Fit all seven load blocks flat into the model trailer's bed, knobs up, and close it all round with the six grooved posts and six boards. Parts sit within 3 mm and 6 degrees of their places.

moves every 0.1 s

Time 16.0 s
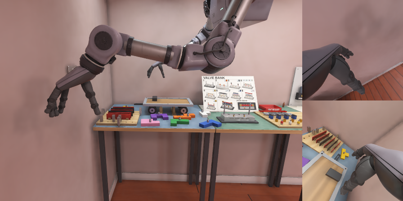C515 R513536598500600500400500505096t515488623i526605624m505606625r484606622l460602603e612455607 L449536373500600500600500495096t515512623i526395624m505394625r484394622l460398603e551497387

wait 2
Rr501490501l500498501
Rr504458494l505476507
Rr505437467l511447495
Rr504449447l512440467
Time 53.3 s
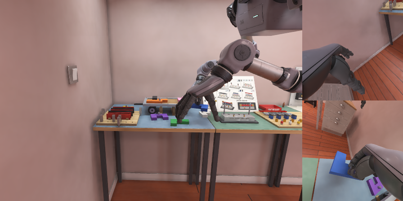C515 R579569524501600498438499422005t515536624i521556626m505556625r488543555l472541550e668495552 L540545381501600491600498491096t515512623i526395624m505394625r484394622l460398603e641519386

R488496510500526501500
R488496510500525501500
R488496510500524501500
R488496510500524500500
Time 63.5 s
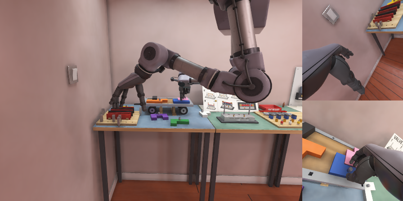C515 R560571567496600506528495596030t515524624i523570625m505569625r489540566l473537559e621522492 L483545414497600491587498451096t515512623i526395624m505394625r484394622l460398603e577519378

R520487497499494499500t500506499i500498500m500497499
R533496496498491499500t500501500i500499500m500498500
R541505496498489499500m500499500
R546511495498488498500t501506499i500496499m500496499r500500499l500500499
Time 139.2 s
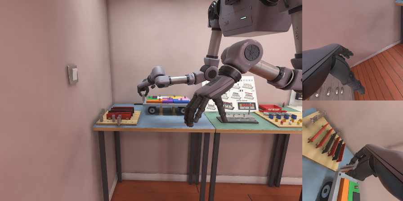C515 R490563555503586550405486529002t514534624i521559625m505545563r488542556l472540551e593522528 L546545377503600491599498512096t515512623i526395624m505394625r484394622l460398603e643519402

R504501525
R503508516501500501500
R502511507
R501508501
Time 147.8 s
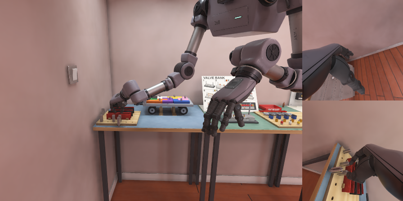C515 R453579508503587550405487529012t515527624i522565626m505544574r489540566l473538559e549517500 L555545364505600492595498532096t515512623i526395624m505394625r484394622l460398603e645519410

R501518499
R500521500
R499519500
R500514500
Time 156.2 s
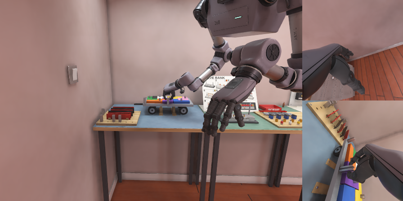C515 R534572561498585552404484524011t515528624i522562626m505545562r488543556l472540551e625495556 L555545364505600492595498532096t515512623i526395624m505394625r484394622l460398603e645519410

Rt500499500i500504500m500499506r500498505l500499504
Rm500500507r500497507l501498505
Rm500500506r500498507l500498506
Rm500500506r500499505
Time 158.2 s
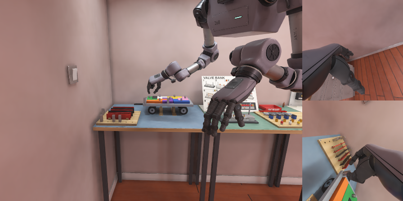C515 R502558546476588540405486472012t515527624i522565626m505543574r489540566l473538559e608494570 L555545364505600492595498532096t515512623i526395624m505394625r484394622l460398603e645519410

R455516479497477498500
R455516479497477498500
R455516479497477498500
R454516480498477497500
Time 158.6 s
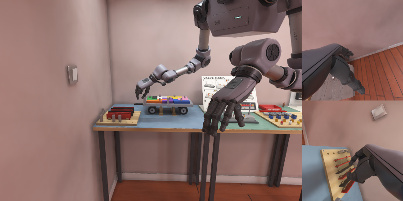C515 R482565537467591527419488443012t515527624i522565626m505543574r489540566l473538559e593503566 L555545364505600492595498532096t515512623i526395624m505394625r484394622l460398603e645519410

R454516480498477497500
R454516479498477497500
R454516479499477497500
R454515479499477497500
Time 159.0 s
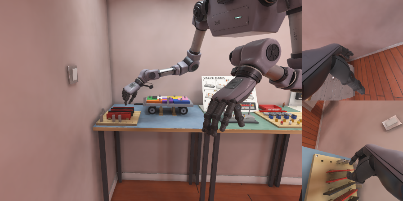C515 R462572528464592514442490419012t515527624i522565626m505543574r489540566l473538559e572510559 L555545364505600492595498532096t515512623i526395624m505394625r484394622l460398603e644519410

R456514479499478497500
R461513481499480497500
R467510484499483498500
R474508488500487499500
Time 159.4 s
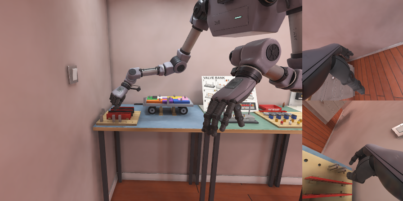C515 R446577520465594503466491406012t515527624i522565626m505543574r489540566l473538559e548511547 L555545364505600492595498532096t515512623i526395624m505394625r484394622l460398603e644519410

R483505492500492499500
R493503496500496499500
R498501499
hold
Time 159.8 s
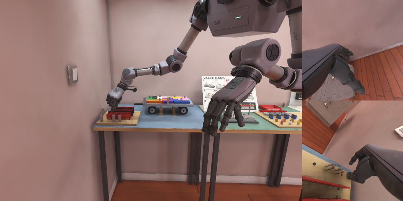C515 R443578518466594502471491405012t515527624i522565626m505543574r489540566l473538559e540509542 L555545364505600492595498532096t515512623i526395624m505394625r484394622l460398603e645519410

hold
hold
R500507501500499500500
R500514501
R500518500500499500500
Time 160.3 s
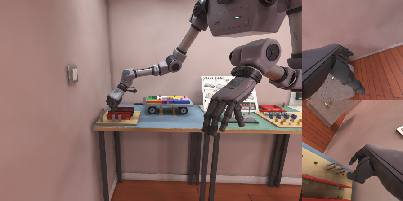C515 R443581518466594501472491404012t515527624i522565626m505543574r489540566l473538559e539509541 L555545364505600492595498532096t515512623i526395624m505394625r484394622l460398603e645519410

R500520500
R500519500
R500515500
R500508501
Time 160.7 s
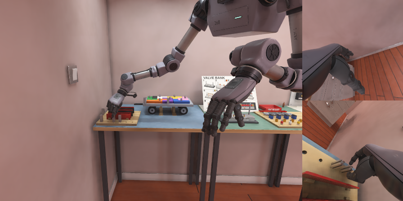C515 R443589518466594501472491404012t515527624i522565626m505543574r489540566l473538559e535508537 L555545364505600492595498532096t515512623i526395624m505394625r484394622l460398603e645519410

hold
hold
Rt501501500i500498500
Rt500504500i499495500
hold
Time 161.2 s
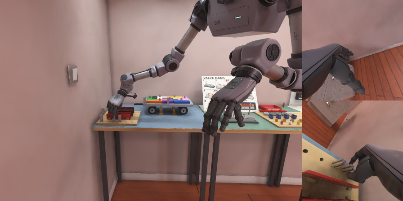C515 R443590518466594501472491404010t515528624i522563626m505543574r489540566l473538559e534508537 L555545364505600492595498532096t515512623i526395624m505394625r484394622l460398603e645519410

Rt500504500i500495500
Rt500503501i499494500
Rt500503501
Rt500501500i500498499
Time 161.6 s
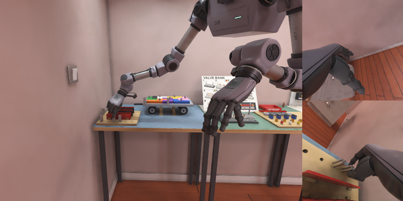C515 R443589518466594501472491404004t515531625i521558626m505543574r489540566l473538559e534508537 L555545364505600492595498532096t515512623i526395624m505394625r484394622l460398603e645519410

Rt501505498i500495498m500500499r500500499l500500499
Rt501509496i499491496m500500497r500500497l500500497
Rt501509497i499492497
Rt501509498i499491497m500500497r500500497
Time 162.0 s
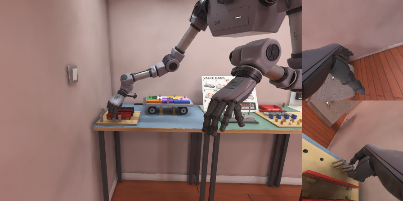C515 R443590518466594501472491404003t514533624i521558625m505543571r489540564l473538557e534508537 L555545364505600492595498532096t515512623i526395624m505394625r484394622l460398603e645519410

R500499500m500500497r500500497l500500498
R500495500m500500497l500500498
R500490500i499491497m500500497r500500497l500500498
R500487500t502508498m500500497r500501497l500501498
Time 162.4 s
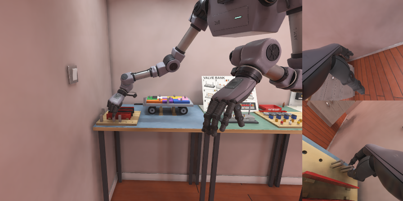C515 R443587518466594501472491404003t514533624i521558626m505543568r489540560l473538555e536509538 L555545364505600492595498532096t515512623i526395624m505394625r484394622l460398603e645519410

R500485500
R500481500m500500497r500501498l500501498
R500477500
R500472500m500501498r500501498l500501498
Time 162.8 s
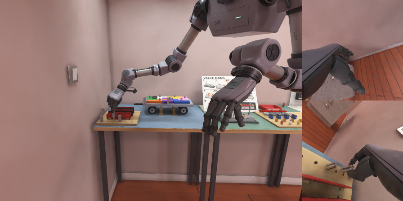C515 R443579518466594501472491404003t514533624i521558626m505544564r488541557l473539552e540509542 L555545364505600492595498532096t515512623i526395624m505394625r484394622l460398603e645519410

R500471500
R499475500
R500483500
R500492500
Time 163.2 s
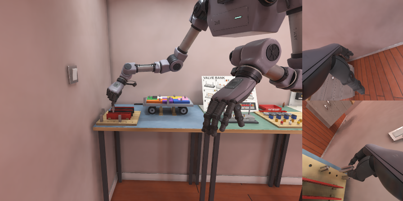C515 R443569518466594501472491404003t514533624i521558626m505544563r488542556l472540551e542508547 L555545364505600492595498532096t515512623i526395624m505394625r484394622l460398603e645519410

hold
hold
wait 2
R499500500
hold
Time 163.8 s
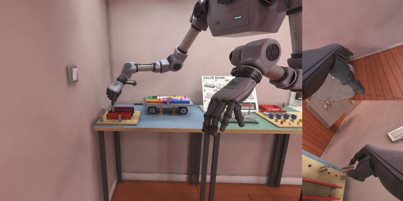C515 R442568518466594501472491404003t514533624i521558626m505544563r488542556l472540551e542508547 L555545364505600492595498532096t515512623i526395624m505394625r484394622l460398603e645519410

hold
hold
R501499503500503500500
R502498506500506500500t503509497m500501499r500501500l500501500
R504498511500510500500
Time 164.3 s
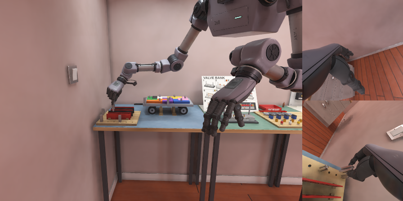C515 R443568520466594503468491406003t514533624i521558626m505545563r488542556l472540551e543508548 L555545364505600492595498532096t515512623i526395624m505394625r484394622l460398603e645519410

R506498514500513500500
R506496517500516500500
R506495518500518500500
R507496518500519500500
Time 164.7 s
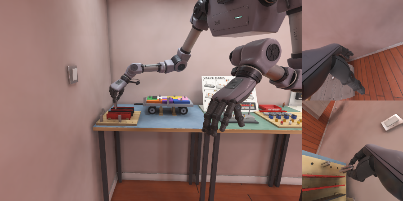C515 R445566527468594510448491415003t515533624i521558626m505545563r488543556l472541551e551509553 L555545364505600492595498532096t515512623i526395624m505394625r484394622l460398603e645519410

R507496519501519500500
R506497517501516500500
R504496514500514501500
R504498511500511501500
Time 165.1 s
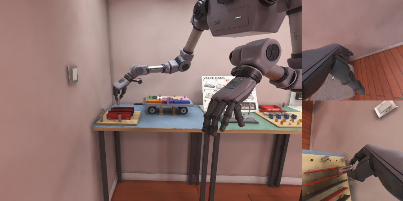C515 R448565534471594518429491430003t515533624i521558626m505545563r488543556l472541551e557509556 L555545364505600492595498532096t515512623i526395624m505394625r484394622l460398603e645519410

R503499507500507500500
R501500503
R500499501501501500500
hold
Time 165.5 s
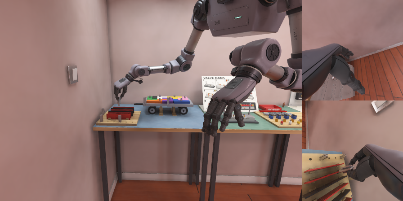C515 R449564536472594520424491435003t515533624i521558626m505545563r488543556l472541551e558509556 L555545364505600492595498532096t515512623i526395624m505394625r484394622l460398603e645519410

hold
R500501500
hold
B501500496
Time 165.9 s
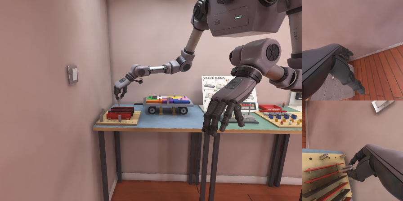C515 R449565536472594520424492435003t515533624i521558626m505545563r488543556l472541551e558509556 L555545364505600492595498532096t515512623i526395624m505394625r484394622l460398603e645519410

B503499485
B505499469
B508498453
B511497442
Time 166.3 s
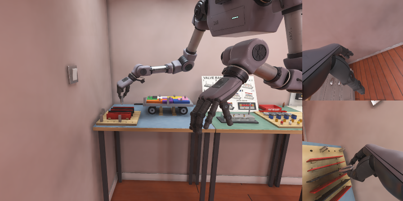C515 R453565549474594523419492442003t515533624i521558626m505545563r488543556l472541551e564509560 L545545368504600491597498524096t515512623i526395624m505394625r484394622l460398603e638519406

B513496434
B513496430
B513496432
B512497436
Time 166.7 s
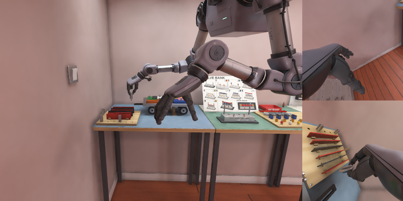C515 R468565578479594527409492459003t515533624i521558626m505545563r488543556l472541551e578509566 L520545383503600491600498504096t515512623i526395624m505394625r484394622l460398603e619519401

B510498445
B508498457
B505498472
hold
